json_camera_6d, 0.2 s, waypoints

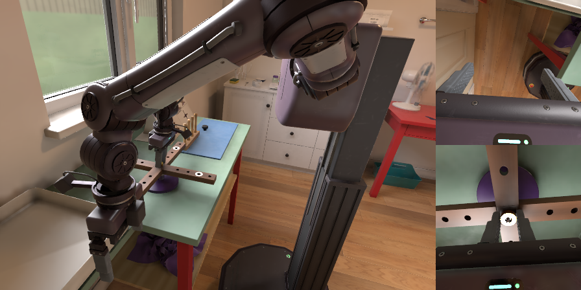R -206 62 904, -18 86 47, -25 43 -87, 25. L -184 201 492, -6 89 45, 16 -44 88, 110. Base. Camera 568, 7 -89 -45
{"right": {"position": [-0.206, 0.062, 0.904], "rotation": [0.952, 0.275, -0.135, -0.246, 0.425, -0.871], "gripper": 0.025}, "left": {"position": [-0.184, 0.201, 0.492], "rotation": [-0.985, -0.130, 0.116, 0.162, -0.438, 0.884], "gripper": 0.110}, "base": [0.000, 0.000, 0.000]}

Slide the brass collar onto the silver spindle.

{"right": {"position": [-0.206, 0.061, 0.905], "rotation": [0.952, 0.276, -0.135, -0.247, 0.424, -0.872], "gripper": 0.001}, "left": {"position": [-0.184, 0.201, 0.492], "rotation": [-0.985, -0.129, 0.116, 0.161, -0.438, 0.884], "gripper": 0.110}, "base": [0.000, 0.000, 0.000]}
